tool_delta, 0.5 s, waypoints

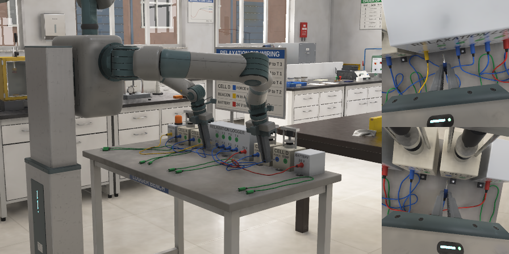R 311 487 2078, 20 97 16, 61 0 -79, 11. L 73 489 2387, 20 97 16, 62 0 -79, 11. Base. Camera 542, 0 17 99, 100 1 0

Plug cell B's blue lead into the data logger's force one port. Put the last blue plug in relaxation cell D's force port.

R508501503500500499489 L507500502500500500489 B500500500
